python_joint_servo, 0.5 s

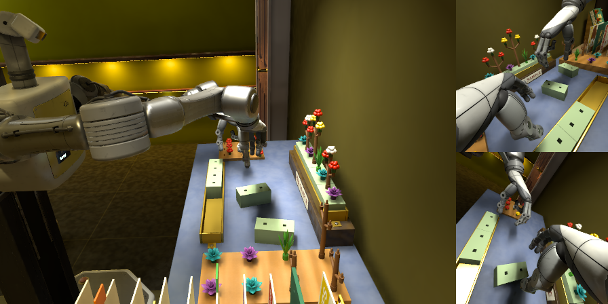R joints 93 49 -83 96 102 -46 -2, 691 -28 153, 0 0 -100, 39 92 0, 67, tips 12 9 134, 26 93 135, 7 92 135, -11 44 72. L joints 41 51 -30 120 64 -67 44, 630 141 112, -9 -41 -91, -92 39 -9, 62, tips 12 -12 134, 25 -89 136, 7 -90 135, -11 -44 71. Torso joints 629. Base. Camera 640 -918 586, -2 91 -42, 100 0 -5
right.servo_j([1.624, 0.851, -1.450, 1.681, 1.778, -0.795, -0.037])
right.gripper.move(0.067)
right.move_thumb(0.012, 0.009, 0.134)
right.move_index(0.026, 0.093, 0.135)
right.move_middle(0.007, 0.092, 0.135)
right.move_ring(-0.011, 0.044, 0.072)
left.servo_j([0.713, 0.888, -0.527, 2.093, 1.117, -1.163, 0.773])
left.gripper.move(0.062)
left.move_thumb(0.012, -0.012, 0.134)
left.move_index(0.025, -0.089, 0.136)
left.move_middle(0.007, -0.090, 0.135)
left.move_ring(-0.011, -0.044, 0.071)
torso.move(0.629)
base.move(0.000, 0.000, 0.000)

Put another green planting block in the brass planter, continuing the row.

right.servo_j([1.504, 0.740, -1.320, 1.470, 1.994, -0.971, -0.619])
right.move_middle(0.006, 0.092, 0.135)
right.move_ring(-0.011, 0.044, 0.071)
left.servo_j([0.713, 0.887, -0.527, 2.094, 1.115, -1.163, 0.774])
left.move_thumb(0.013, -0.012, 0.134)
